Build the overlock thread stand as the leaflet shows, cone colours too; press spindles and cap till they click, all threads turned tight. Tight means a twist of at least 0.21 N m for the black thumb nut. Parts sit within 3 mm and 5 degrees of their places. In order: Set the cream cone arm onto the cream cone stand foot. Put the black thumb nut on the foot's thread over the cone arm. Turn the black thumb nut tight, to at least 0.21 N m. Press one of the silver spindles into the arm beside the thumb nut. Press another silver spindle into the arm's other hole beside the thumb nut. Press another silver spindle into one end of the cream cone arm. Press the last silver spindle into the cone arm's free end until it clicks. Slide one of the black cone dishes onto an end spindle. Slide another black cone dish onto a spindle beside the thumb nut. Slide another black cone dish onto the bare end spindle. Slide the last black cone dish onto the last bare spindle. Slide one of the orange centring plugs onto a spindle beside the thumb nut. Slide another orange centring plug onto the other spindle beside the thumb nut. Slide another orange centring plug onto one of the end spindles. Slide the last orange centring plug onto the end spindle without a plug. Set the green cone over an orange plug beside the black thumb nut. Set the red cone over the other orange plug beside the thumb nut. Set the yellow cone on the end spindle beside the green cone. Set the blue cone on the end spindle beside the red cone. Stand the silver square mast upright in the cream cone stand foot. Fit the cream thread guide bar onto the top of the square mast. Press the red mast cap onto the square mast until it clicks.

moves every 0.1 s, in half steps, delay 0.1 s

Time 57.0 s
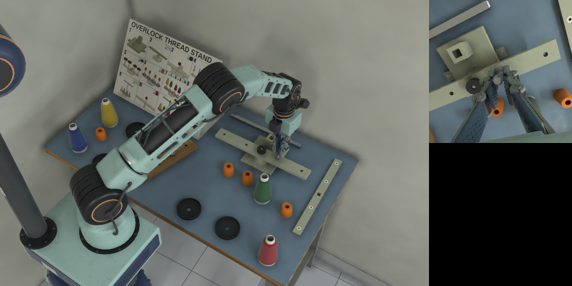C549 R541807512504600504574500433011e491688455

hold
R495512491
R496502493499502501500
R496496493504502496500
R495494494512500486500
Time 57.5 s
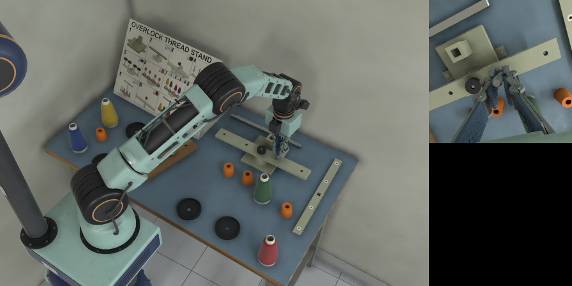C549 R541807511505600505574500433010e490686454

R494494497522498480500
R494494497528498474500
R495494494526500478500
R496496496519500485500
R499500499509500492500
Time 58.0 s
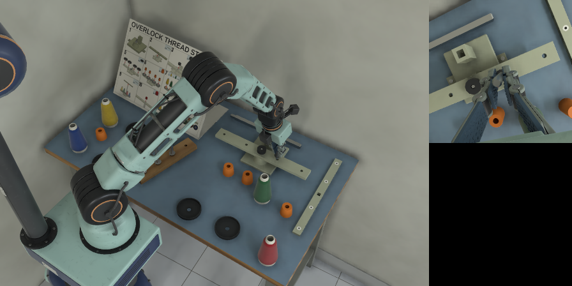C549 R540805510523594525575499433010e485674448

hold
hold
hold
R501504501497498503500
R500510503496498504500
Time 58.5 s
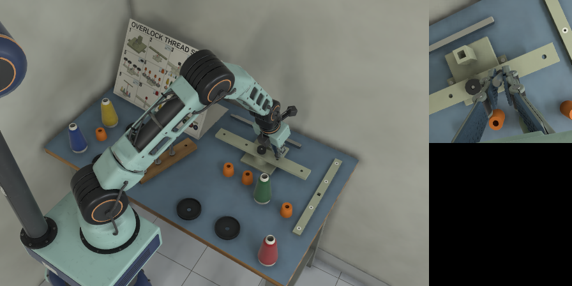C549 R540806510524594525575499434010e485674448

R501518501496500504500
R500524500
R500528500
R500528500
R500526500
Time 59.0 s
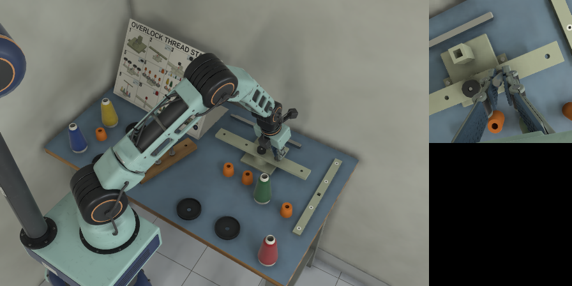C549 R540809510522594524575499434010e487678450

hold
hold
R500514500
R500502500499500501513
R500500500
hold
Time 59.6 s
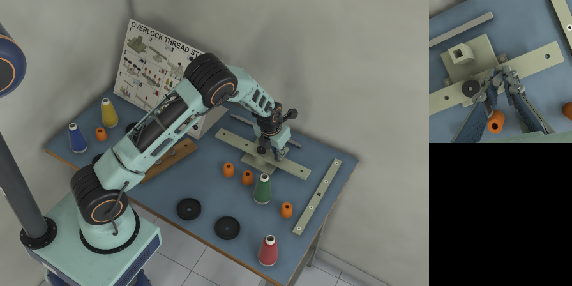C549 R540810510522595524575499434017e486677450

hold
R499496501
R500476500
R500452500
R500426500
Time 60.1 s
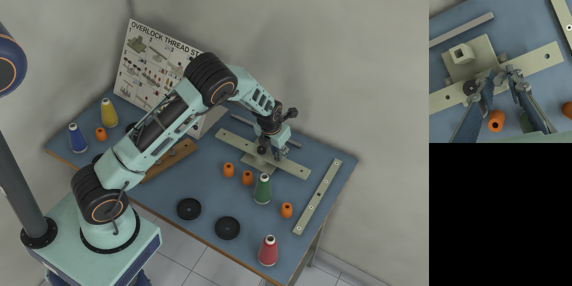C549 R540806510522595524575499434024e485674448

R499412501
R489424502
R473446503497498503500
R439478508494496505500
R408496515493496507500
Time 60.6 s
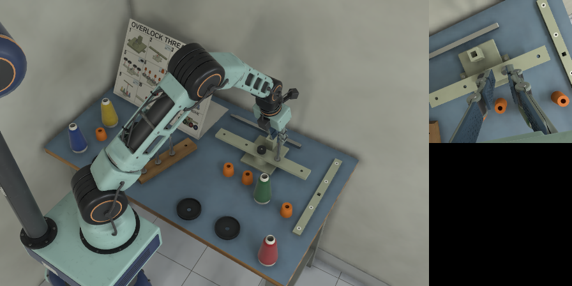C549 R536788510521595523575499434024e476664444

R381506519491494508500e458478523
R373508520488494508500e458480525
R368512520487494509500e454484530
R366510521488494511500
R368510520488494511500
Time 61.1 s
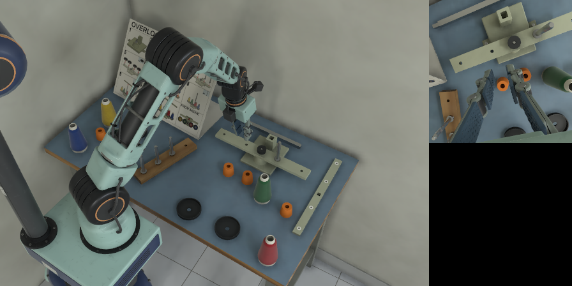C549 R503790516513598515579499438024e464659451

R371508520490494510506
R371510520490494510500
R371510520490494510500
R375510518488494508500
R388508517488494508500
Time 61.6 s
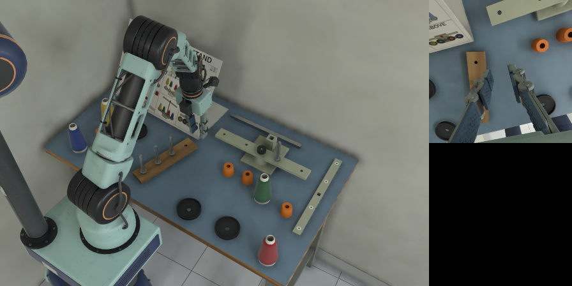C549 R467792521504600505582500443030e452658460

R415506514493494507500
R447504508496496504500
R473502503
hold
hold
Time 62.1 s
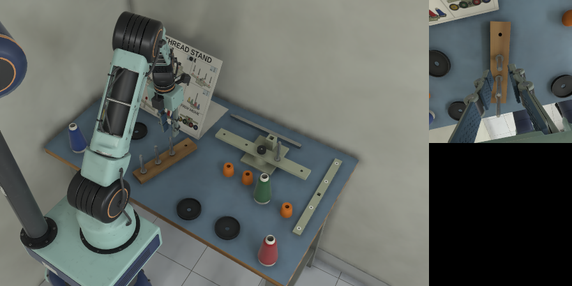C549 R450793523501600500584499446030e448659464

hold
R501522501
R501546501500502503500
R501562501
R503568500500500500500
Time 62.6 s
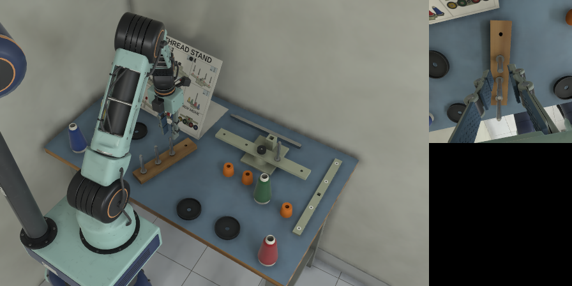C549 R451800524499600500584500445030e450664468

R500570500
R497568500
R500552500
R500536500501500499470e508522517
R501516499e507510507
